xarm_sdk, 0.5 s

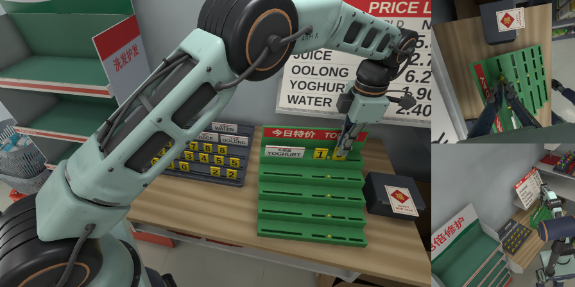R 676 -14 195, 1 0 -100, -64 -77 -1, 5. Base. Camera 155 -230 658, 36 64 -68, 85 -53 -5
arm.set_servo_cartesian([676.3, -13.8, 195.1, -179.5, -0.3, -39.8])
arm.set_gripper_position(30)
base.move(0.0, 0.0, 0.0)

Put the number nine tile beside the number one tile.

arm.set_servo_cartesian([676.3, -13.9, 186.5, -179.5, -0.2, -39.8])
arm.set_gripper_position(0)
